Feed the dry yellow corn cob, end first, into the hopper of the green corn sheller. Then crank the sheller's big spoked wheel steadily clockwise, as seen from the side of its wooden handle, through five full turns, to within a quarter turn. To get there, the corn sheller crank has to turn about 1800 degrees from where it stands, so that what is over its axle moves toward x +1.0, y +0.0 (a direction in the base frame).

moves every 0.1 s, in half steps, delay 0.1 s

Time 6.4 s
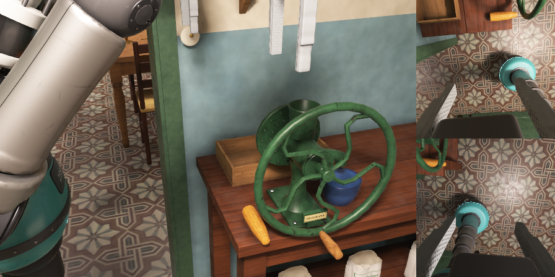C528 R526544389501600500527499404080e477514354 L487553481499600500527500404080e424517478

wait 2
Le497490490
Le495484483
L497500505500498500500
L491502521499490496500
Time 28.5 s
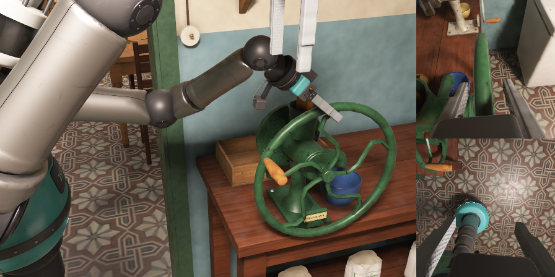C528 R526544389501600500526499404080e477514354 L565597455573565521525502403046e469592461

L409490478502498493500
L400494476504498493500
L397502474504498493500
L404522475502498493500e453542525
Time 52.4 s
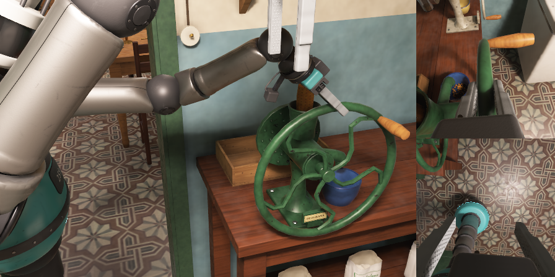C528 R526544389501600500526499404080e477515354 L572596457569570520526502403020e472583459

hold
L515496502
L517510502501502496526
L513510501
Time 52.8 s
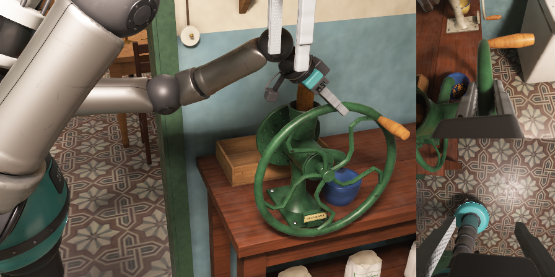C528 R526544389501600500526499404080e477515354 L573595457569569519525502403021e472583459

L487516497501500498500
L458504491502498493500e475532536
L434510485504498493500e462548544
L417520479504498493500
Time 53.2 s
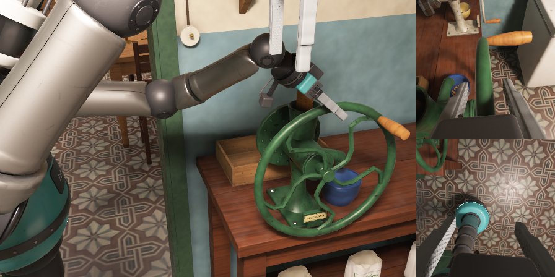C528 R526544389501600500527499404080e477514354 L568597456572566520525502403046e470587463

L408532476504498491500
L406544476503498489500
L413558478503498489500
L420570481503496489500
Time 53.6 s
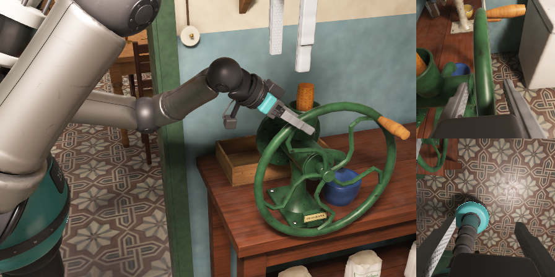C528 R526544389501600500527500404080e477514354 L549604451577559523526503404046e458601472

L431580482503496489500
L442586485503498489500e428554516
L453592488503498487500e428548510
L464598491503498487500e430546501
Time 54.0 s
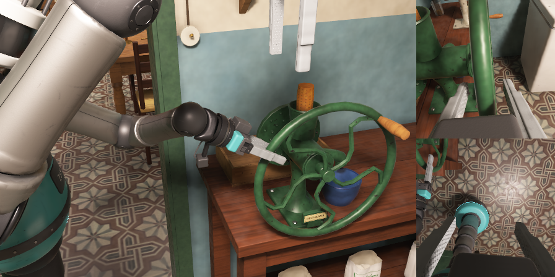C528 R526544389501600500526500404080e477514354 L534621447582552525528502404046e443614476

L478602494502498485500e436542493
L491604498502498485500
L505604503502498485500
L518602505502498485500
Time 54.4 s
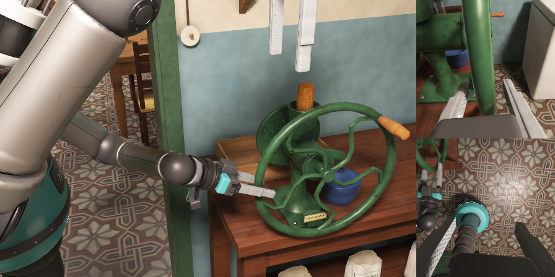C528 R526544389501600500526499404080e477514354 L530643446587542527530500405046e429623475

L529598508500500484500e490528465
L541592512500500484500e508524461
L543578513500500485490e519520457
L540558510501500489500
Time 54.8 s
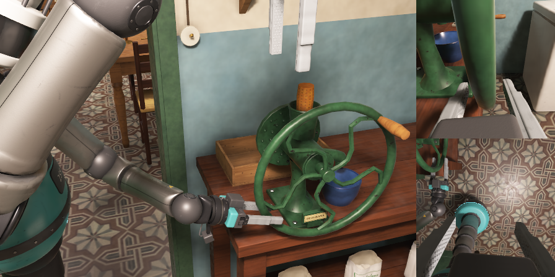C528 R526544389501600500526499404080e477514354 L537664448591531528530496405046e426630467

L529532507500500494500
L514512505
L503502503499500498500
hold
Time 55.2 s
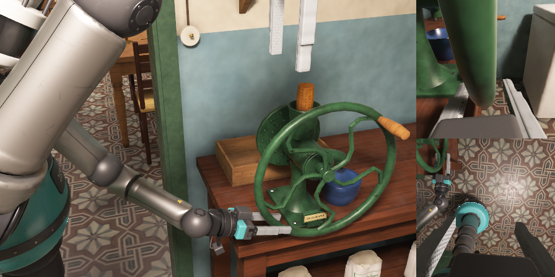C528 R526544389501600500527499404080e477514354 L542670449592528528530495405045e430632461

L500498500500500500460
hold
hold
hold
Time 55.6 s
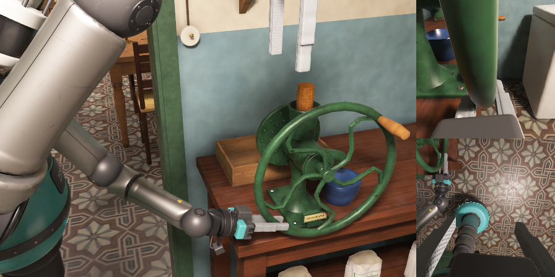C528 R526544389501600500527499404080e477515354 L542670449592527528530495405020e430632461

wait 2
L494494500
L484484496499500504500
L471464493500500506500
L458440489500500508500
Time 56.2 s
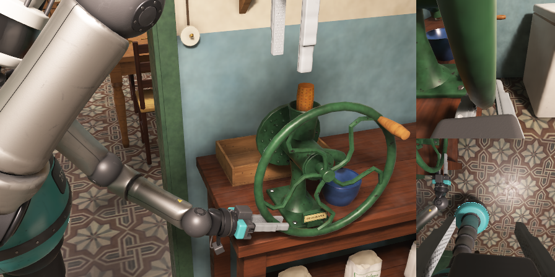C528 R527544389501600500527500404080e477515354 L542670449592528528530496405020e429632462

L453420488500500508500
L456402489501500510500e488474545
L464388491501500512500e504468545
L476378494501502510500e520466536
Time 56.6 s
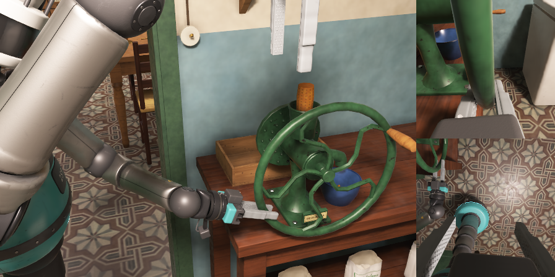C528 R527544389501600500527499404080e477514354 L533657447588539528531498405020e425628469

L491378498501502510500e536466525
L504378501501502510500e550462517
L520378505500502508500e565458509
L533370507500502508500e576452504
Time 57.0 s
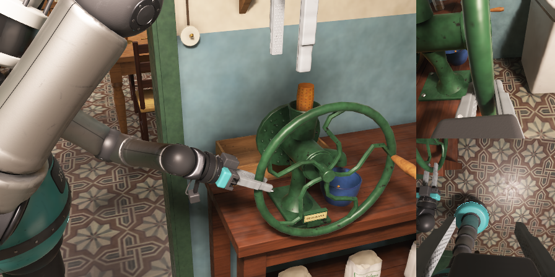C528 R527544389501600500527499404080e477514354 L530638446584548526530500404020e432621475

L547376512500502508500e580446497
L563394516500502506500e578440491
L569402518498502507500
L583408521498502507500
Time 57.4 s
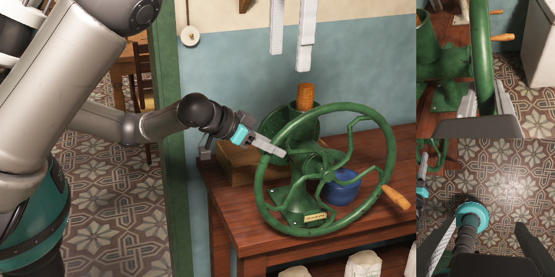C528 R526544389501600500527499404080e477514354 L539614448578557524528502404020e448611475

L594418524498502507500
L598432525497502505500
L600448524497504503500
L598460525498502501500
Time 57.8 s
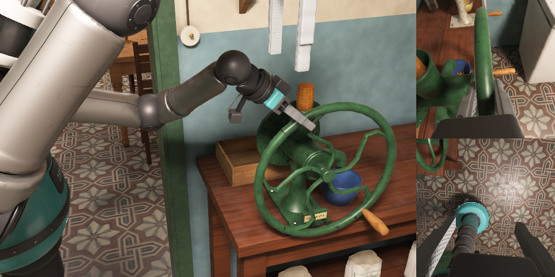C528 R526544389501600500526499404080e477514354 L556601453572566521526503404020e463596469

L584474520500502500500
L566484515499502498500
L546488510
hold
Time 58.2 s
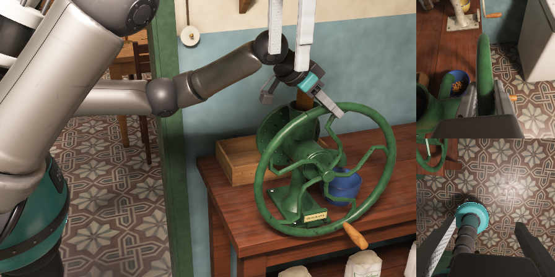C528 R526544389501600500527499404080e477514354 L571597457568570520526502403020e471584460

hold
hold
hold
L513504503501502496526
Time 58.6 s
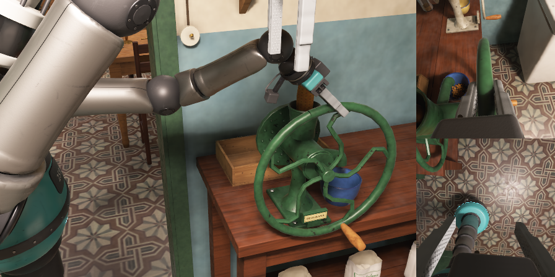C528 R526544389501600500526499404080e477514354 L572597457569570520526502403020e472583459

L506502500502500493500
L478510494503500495500
L446506486502500493500
L422512482502498491500e457554547
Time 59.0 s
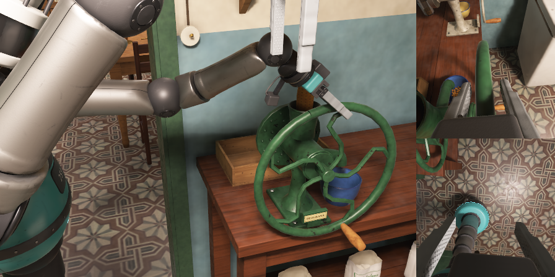C528 R527544389501600500527500404080e477514354 L572597457571567520525502403043e471586461

L411524477504498491500
L408538476506498490500
L411550477503498489500
L417562479503498489500
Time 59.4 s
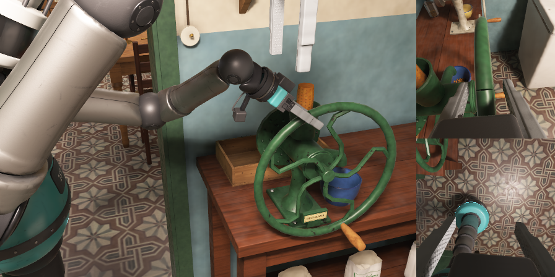C528 R526544389501600500527500404080e477515354 L554601452576561522526503404046e460599471

L424574482503496489500
L435584483503496489500
L446590486503498487500
L459596488503498487500e429546505
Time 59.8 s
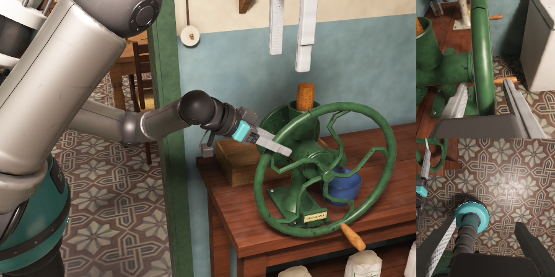C528 R526544389501600500527500404080e477515354 L537616448581554525528502404046e445613475

L471600493503498487500
L484602496502498485500
L498604499502498485500
L511604503502498485500e468532474
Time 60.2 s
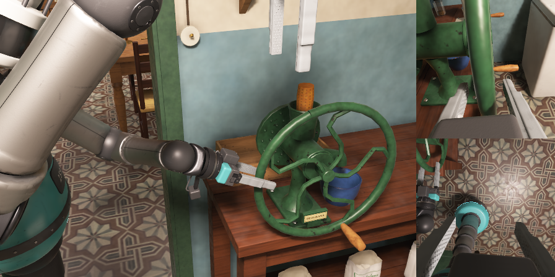C528 R526544389501600500527500404080e477515354 L530637446586544527530500405046e430623475

L525600508500498485500e483526469
L536594511500500484500e498526461
L542586511502500483490e511524456
L542568511501500487500
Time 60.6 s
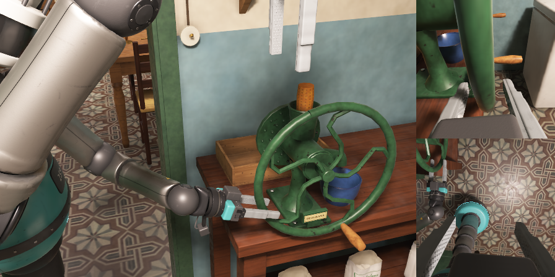C528 R526544389501600500527499404080e477514354 L535659447590534528531497405046e426629468

L536544509500502492500
L521520507
L507508504501500498500
L502500501
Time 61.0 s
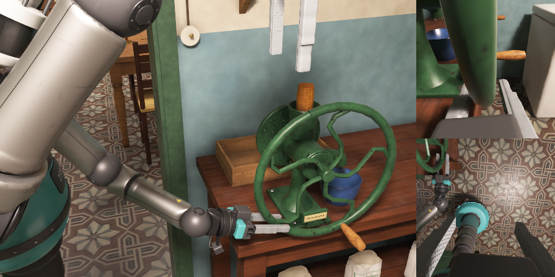C528 R526544389501600500526499404080e477514354 L542670449592528527530495405036e429632461

L500498500500500500464
hold
hold
hold
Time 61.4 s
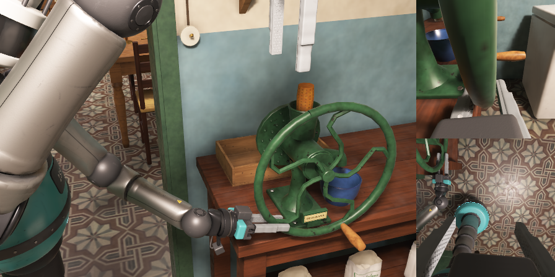C528 R526544389501600500526499404080e477514354 L542670449592527527530495405028e429632461

hold
hold
L498498501
L489490499501496504500
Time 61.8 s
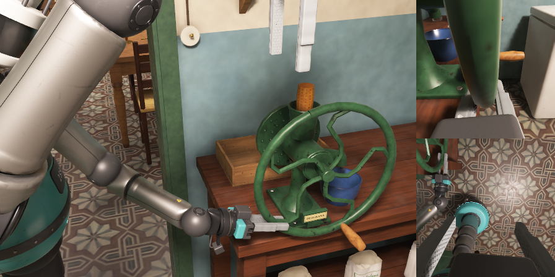C528 R526544389501600500527499404080e477514354 L542670449593527526528494404020e429632461

L478476496502496506500
L465452493503496510500
L454430490503496510500
L454408490503496510500e487482537
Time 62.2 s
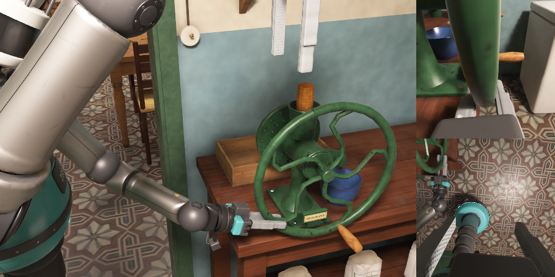C528 R527544389501600500526500404080e477514354 L539667448591532525528495404020e427631465

L458394491503496512500e500474539
L469382494503498512500
L480366495503498512500
L496366499503500512500
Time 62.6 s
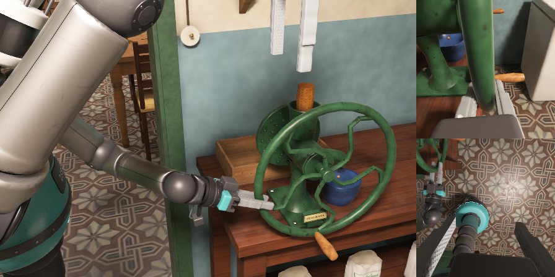C528 R527544389501600500527499404080e477514354 L531649446587542526530498405020e426626473

L509374502501502512500e562460514
L526382505499502511500e571454509
L540384510498502509500e575448502
L554392514498502509500e576442498
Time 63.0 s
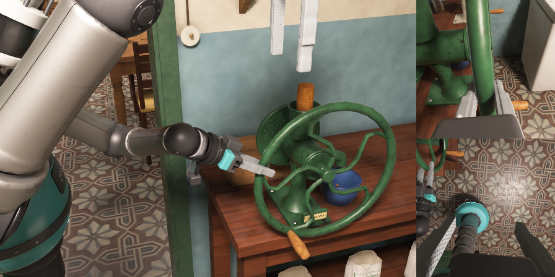C528 R527544389501600500526499404080e477514354 L532625447581552526529502404020e438618475

L567396517498502507500e576438491
L583416521498502507500e574436484
L594424524497504505500
L596428525498502507500
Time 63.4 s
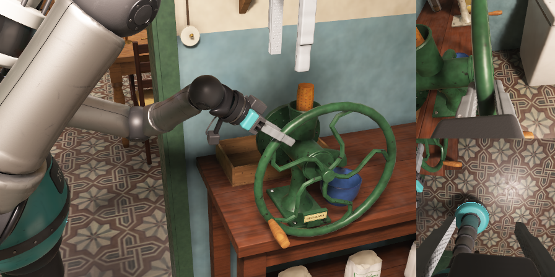C528 R526544389501600500526499404080e477514354 L544608450576560523527503404020e454606473

L603438528497502505500
L601452526499502504500
L591466522499502502500
L573476517500500500500
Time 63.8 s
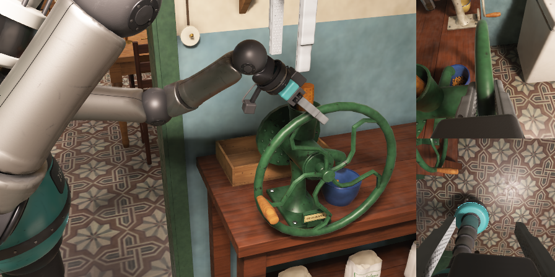C528 R526544389501600500526499404080e477514354 L563599455571568520525502403020e467591465

L556484514
L536486509
hold
hold
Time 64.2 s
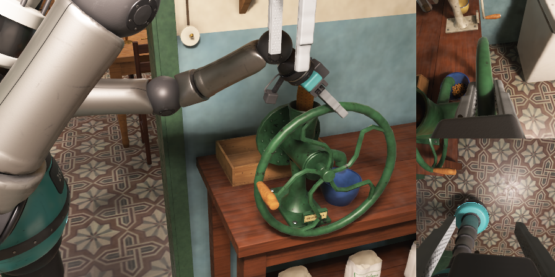C528 R526544389501600500526499404080e477514354 L572597457569570519524503403021e472584460

L513492503499498496500
hold
hold
L511502503501498496525
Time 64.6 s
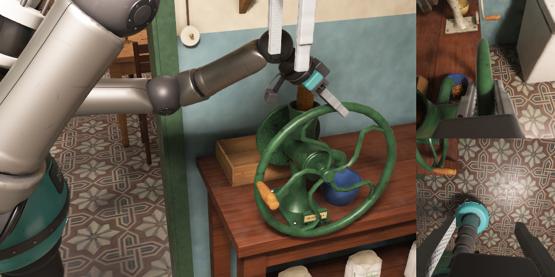C528 R526544389501600500526499404080e477514354 L573597457569570519524502403021e472583460

L504502501500498494500
L473512493501498496500
L444508486502498493500
L420516481504498493500
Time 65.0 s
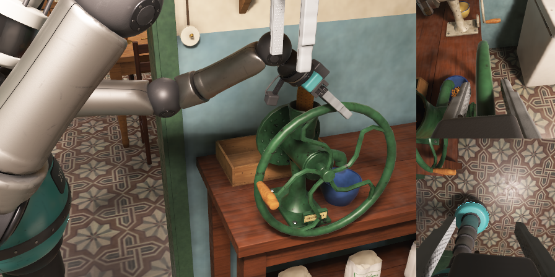C528 R527544389501600500527500404080e477514354 L572597457571567520525502403045e470586461

L408526476504498491500e446562546
L401534473504498491500
L397536474504498491500
L397534472504498491500
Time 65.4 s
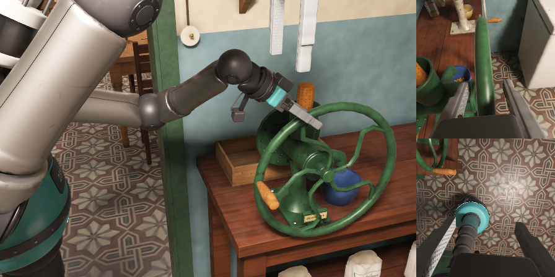C528 R526544389501600500526500404080e477514354 L555600453575562522526502404046e460599471

L397532472504498491500
L401540473502498491500
L408552476502498491500e434542518
L424574480502496491500e427544514
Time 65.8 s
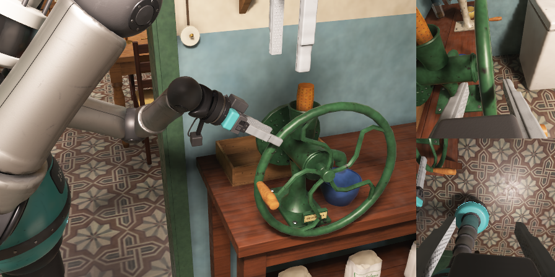C528 R526544389501600500527500404080e477514354 L530608446580554524528502404046e446611476

L444592484502496491500e421546507
L462602490501498489500e420542503
L476608494501500489500e423534500
L489610497501498489500e436530493
